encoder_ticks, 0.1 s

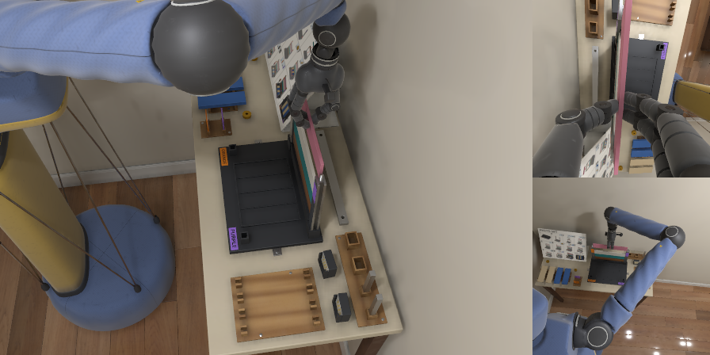R joints 116 41 -125 104 -71 19 -27, 746 -299 1175, -9 1 -100, -99 7 9, 1, tips 0 -14 176, 15 10 177, -15 10 177. Torso joints 900. Base. Camera 455 -1075 2066, 13 57 -81, 97 -22 0
3364,2517,621,3226,1244,2263,1736,1,0,-14,176,15,10,177,-15,10,177,900,0,0,2048

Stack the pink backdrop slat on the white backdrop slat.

3360,2517,621,3227,1247,2260,1737,0,0,15,160,15,-12,166,-15,-12,166,900,0,0,2048
